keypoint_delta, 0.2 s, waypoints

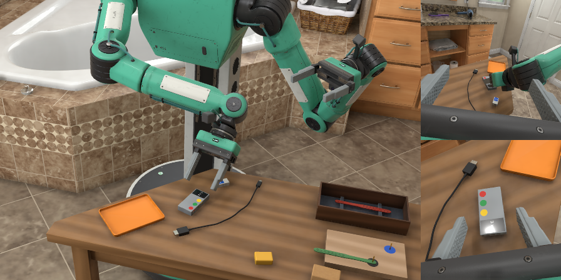R 10 842 1074, -38 67 -64, -86 0 51, 68. L 280 628 1198, -83 13 -55, -55 1 83, 110. Camera 1695, 2 55 83, 100 -4 0

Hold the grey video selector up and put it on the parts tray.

R497504498502499500502501500 L500500500500500500500500500
